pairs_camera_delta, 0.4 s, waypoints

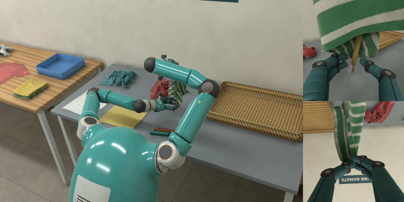R 115 -202 1631, 50 -14 86, -86 -22 46, 0, tips 0 -3 142, 12 2 143, -12 7 145. L 141 18 1795, 89 -5 46, 42 49 -77, 30, tips 0 24 145, 12 -23 147, -12 -23 147. Base. Camera 1153, -10 -82 -56

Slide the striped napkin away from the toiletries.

R: position x=+0 y=+0 z=+0 thumb thumb_x=+0 thumb_y=+16 thumb_z=-10 index index_x=+0 index_y=-11 index_z=-6 middle middle_x=+0 middle_y=-16 middle_z=-7 | L: position x=+4 y=+0 z=+1 grip=-11 thumb thumb_x=+0 thumb_y=-6 thumb_z=-1 index index_x=+0 index_y=+5 index_z=-1 middle middle_x=+0 middle_y=+5 middle_z=-1 | base forward=+0 left=+0 turn_left=+0.0
